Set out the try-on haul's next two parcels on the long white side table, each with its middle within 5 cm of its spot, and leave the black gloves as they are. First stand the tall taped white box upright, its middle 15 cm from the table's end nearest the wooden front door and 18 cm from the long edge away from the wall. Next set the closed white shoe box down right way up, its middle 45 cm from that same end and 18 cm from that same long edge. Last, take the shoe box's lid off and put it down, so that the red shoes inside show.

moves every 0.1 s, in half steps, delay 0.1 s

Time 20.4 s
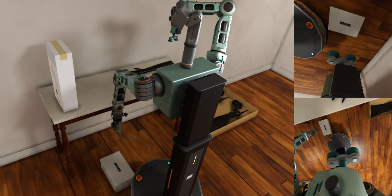C537 R561666635500600499584500555040e629603619 L473841588500600499445501583040e480711580

R500542500e500542500 L500542500e500542500
R500540500e500540498 L500540500e500540500
R500540500e500540500 L500540500e500540500
R500540500e500542500 L500540500e500540500
R500542500e500542498 L500542500e500542500
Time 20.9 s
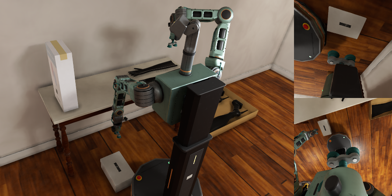C537 R560676635500600499584500555040e629614619 L473852588500600499445501583040e480722580

R500540500e500542498 L500540500e500540500
R500542498e500542500 L500542500e500542500
R500542498e500542500 L500542500e500542500
R500540500e500542500 L500540500e500540500
R500536500e500540498 L500536500e500536502
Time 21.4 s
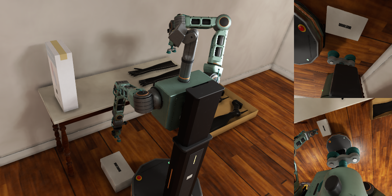C537 R560687635500600499584500555040e629625619 L473863588500600499445501583040e480733580

R500528500e498536492 L500528500e500528506
R500518500e498524494 L500518500e500518504
hold
hold
hold
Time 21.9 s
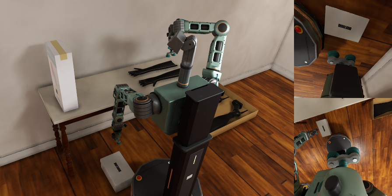C537 R560693635500600499584501555040e629632617 L473869588500600499445501583040e480739580

hold
hold
R500504500 L500504498
R500510500e500512500 L500510498e500512500
R500522500e500522498 L500522500e500522500
R500532500e500534498 L500532500e500532500
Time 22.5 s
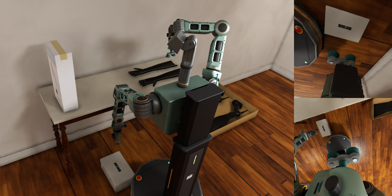C537 R560694635500600500584500555040e629633618 L473870588500600499445501583040e480740580

R500540500e500540500 L500540500e500540500
R500548500e502546504 L500548500e500548498
R500554500e502548506 L500554500e500554496
R500552500e502548504 L500554500e500554496
R500546500e500544500 L500546500e500546500
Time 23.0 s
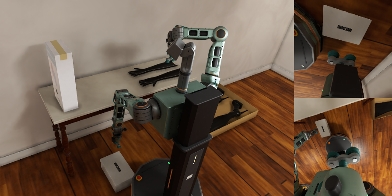C537 R560706635500600499584500555040e629644619 L473881588500600499445501583040e480751580

R500542498e500544500 L500542500e500542500
R500542498e500544500 L500542500e500542500
R500546500e500544500 L500544500e500546500
R500542500e500542498 L500542500e500542500
R500542500e500542500 L500542500e500544500
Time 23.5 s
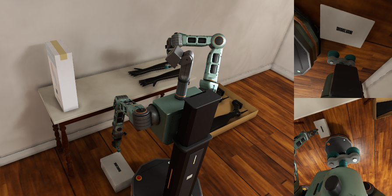C537 R560718635500600499584500555040e629655619 L473893588500600499445501583040e480763580

R500540500e500542500 L500540500e500542500
R500544500e500544502 L500544500e500544500
R500542500e500542498 L500542500e500542502
R500544500e500544500 L500544500e500544500
R500544500e500544500 L500544500e500544500
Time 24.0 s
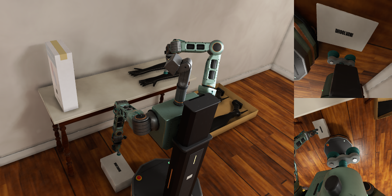C537 R560729635500600499584500555040e629666619 L473904588500600499445501583040e480775580

R500542500e500544500 L500542500e500544500
R500542500e500544500 L500542500e500542500
R500542498e500544500 L500542500e500542500
R500544498e500544500 L500544500e500544500
R500544500e500544500 L500544500e500544500
